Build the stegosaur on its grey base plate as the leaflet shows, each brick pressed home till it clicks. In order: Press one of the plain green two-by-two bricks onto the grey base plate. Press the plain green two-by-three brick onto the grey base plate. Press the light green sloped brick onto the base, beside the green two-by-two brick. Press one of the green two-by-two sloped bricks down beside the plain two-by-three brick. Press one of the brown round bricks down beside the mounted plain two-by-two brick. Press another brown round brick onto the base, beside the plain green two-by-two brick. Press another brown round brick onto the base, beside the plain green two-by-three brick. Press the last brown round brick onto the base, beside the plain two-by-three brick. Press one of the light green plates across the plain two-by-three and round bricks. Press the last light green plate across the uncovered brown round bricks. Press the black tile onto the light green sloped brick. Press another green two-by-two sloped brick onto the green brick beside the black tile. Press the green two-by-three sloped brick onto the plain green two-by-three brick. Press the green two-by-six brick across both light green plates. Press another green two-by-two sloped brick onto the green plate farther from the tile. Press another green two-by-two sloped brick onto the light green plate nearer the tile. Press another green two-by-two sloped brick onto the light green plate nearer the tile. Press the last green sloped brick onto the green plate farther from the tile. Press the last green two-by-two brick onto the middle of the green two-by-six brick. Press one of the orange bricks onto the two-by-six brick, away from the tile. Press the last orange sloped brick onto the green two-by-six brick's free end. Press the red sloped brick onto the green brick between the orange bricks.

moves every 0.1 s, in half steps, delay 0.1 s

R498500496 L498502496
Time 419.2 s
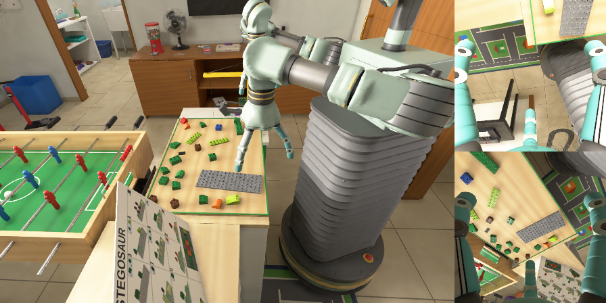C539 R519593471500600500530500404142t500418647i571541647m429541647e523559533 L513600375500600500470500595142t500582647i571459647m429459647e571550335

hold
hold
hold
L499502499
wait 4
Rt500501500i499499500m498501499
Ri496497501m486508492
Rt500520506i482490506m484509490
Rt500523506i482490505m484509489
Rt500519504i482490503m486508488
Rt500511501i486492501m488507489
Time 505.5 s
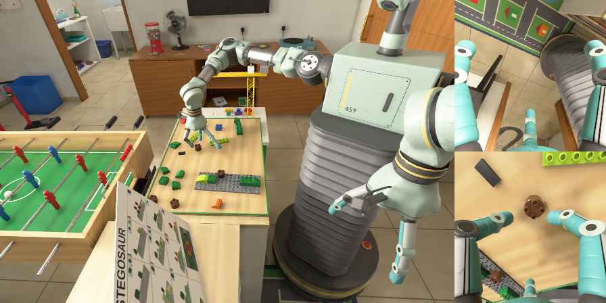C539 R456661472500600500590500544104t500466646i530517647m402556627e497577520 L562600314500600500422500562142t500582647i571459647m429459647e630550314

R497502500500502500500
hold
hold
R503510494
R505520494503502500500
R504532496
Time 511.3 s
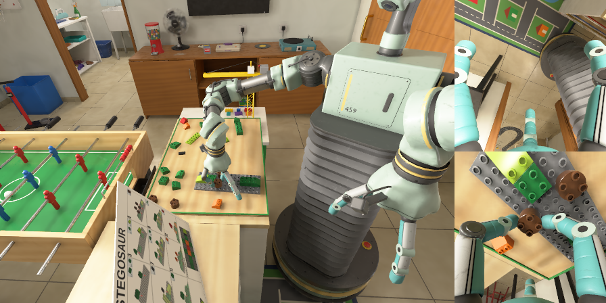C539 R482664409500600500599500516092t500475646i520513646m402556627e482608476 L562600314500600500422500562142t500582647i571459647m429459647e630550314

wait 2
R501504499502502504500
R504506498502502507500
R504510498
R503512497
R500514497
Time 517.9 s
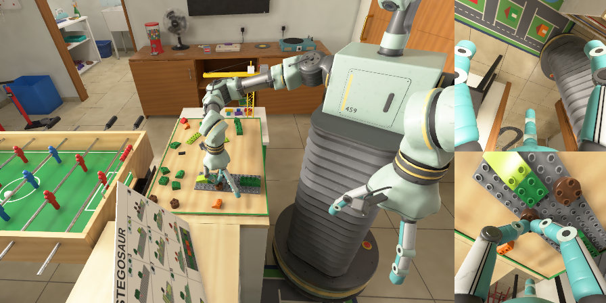C539 R481662411500600501599500515073t500488648i507504647m402556627e482606478 L562600314500600500422500562142t500582647i571459647m429459647e630550314

R500482497t500500498
Rt500505499
Rt500505500
Rt500504501
Rt500503500
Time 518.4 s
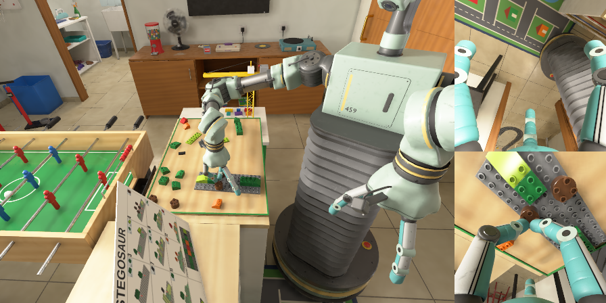C539 R481660411500600501599500515071t500490647i507504647m402556627e482605478 L562600314500600500422500562142t500582647i571459647m429459647e630550314

hold
Rt500491498i507504500
hold
Rt500490499i507504500
Rt500485501i507504499
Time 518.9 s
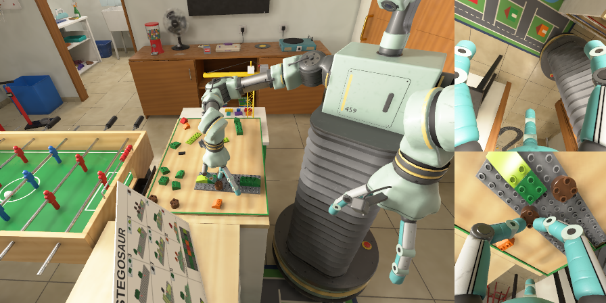C539 R481660411500600501599500515080t500484645i513507647m402556627e482605478 L562600314500600500422500562142t500582647i571459647m429459647e630550314

Rt500484501i507504499
Ri508505500
Ri510506500
Ri510506500
Ri507504500
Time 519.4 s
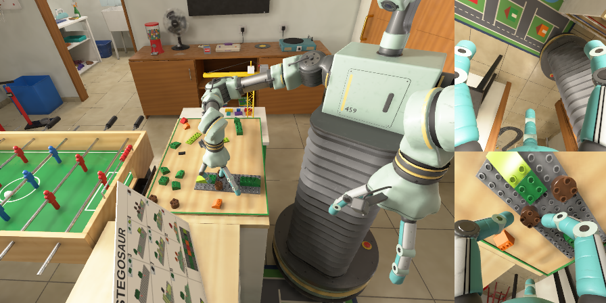C539 R481660411500600501599500515101t500467646i526515646m402556627e482605478 L562600314500600500422500562142t500582647i571459647m429459647e630550314

hold
hold
R483504486
R465504476
R438504461500502500500
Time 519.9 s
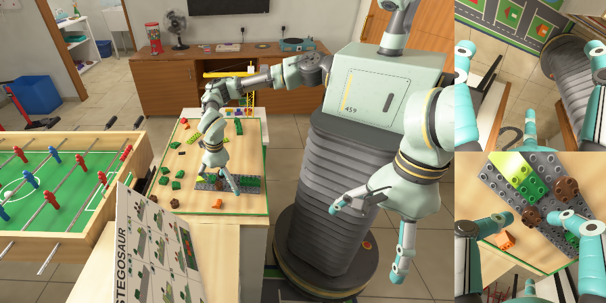C539 R480660410500600501599500515104t500467646i529517646m402556627e482605478 L562600314500600500422500562142t500582647i571459647m429459647e630550314

R419504451500504500500
R405506443
R396506438499504501500
R395504437499504501500
R396504438499506501500
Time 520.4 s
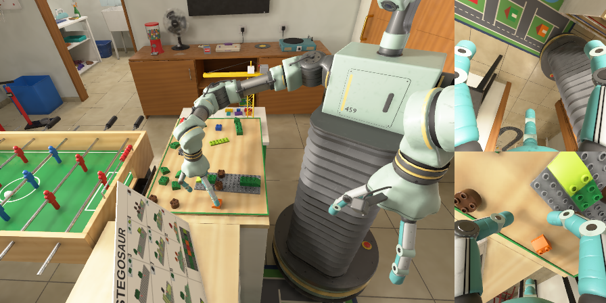C539 R459660398501600500599499512104t500466646i529517646m402556627e481604462 L562600314500600500422500562142t500582647i571459647m429459647e630550314

R409504445
R422504451
R441504463500502503500
R457504473
R474504484
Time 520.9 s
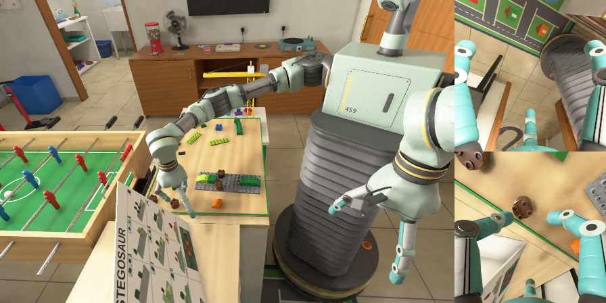C539 R444661389501600500599499510104t500466646i529517646m402556627e482601445 L562600314500600500422500562142t500582647i571459647m429459647e630550314

hold
hold
hold
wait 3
R497504494
hold
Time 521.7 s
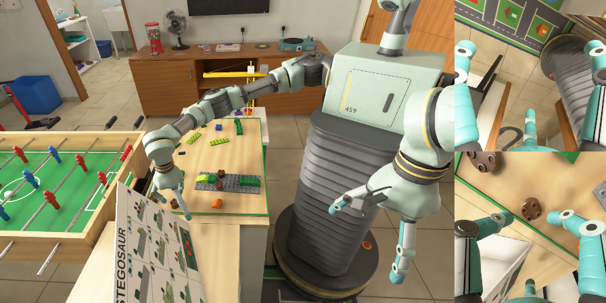C539 R442661389500600500600500510104t500466646i529517646m402556627e482601443 L562600314500600500422500562142t500582647i571459647m429459647e630550314

hold
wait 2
R499512499500504500500
R499522501500508500500
R497534503500508500500
R497538500500506500500
